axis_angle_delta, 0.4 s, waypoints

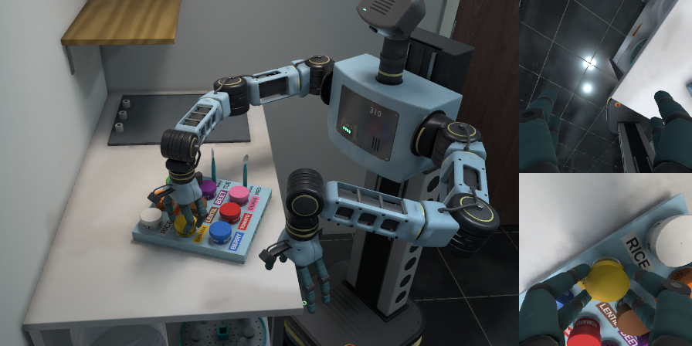R 595 -109 886, 0 0 -100, 13 -99 0, 39, tips 19 -25 131, 19 30 131, -19 30 131, -19 -25 131. L 532 238 948, 0 0 -100, 0 -100 0, 112, tips 19 66 131, 19 -66 131, -19 -66 131, -19 66 131. Base. Camera 988 715 1676, -49 -65 -58, -81 59 2

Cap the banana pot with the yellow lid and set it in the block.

right position: 0.0 0.0 -0.1; gripper: 5.4; thumb: 0.0 -1.0 0.0; index: 0.0 0.9 0.0; middle: 0.0 0.9 0.0; ring: 0.0 -1.1 0.0
left position: 0.0 0.0 0.0; rotation: 0.85 -0.51 -0.08 0.1
base: 0.0 0.0 0.0
